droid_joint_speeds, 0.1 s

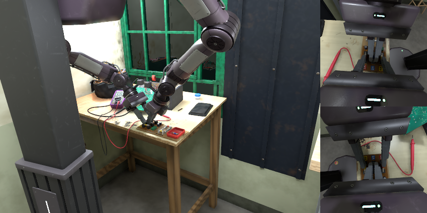R joints 33 31 -82 74 -29 -12 31, 399 -32 35, 12 49 -86, 97 -24 0, 5. L joints 23 5 -27 41 -64 -26 -31, 402 -20 43, -16 -64 -75, -97 24 0, 46. Torso joints 920. Base. Camera -515 -483 509, 85 37 -37, 38 -92 -5

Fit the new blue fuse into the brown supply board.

[0.01, -0.01, -0.01, 0.01, 0.01, -0.06, 0.00, 0.82, 0.00, 0.00, 0.00, 0.00, 0.00, 0.00, 0.00, 0.58, 0.000, 0.000, 0.000, 0.00]
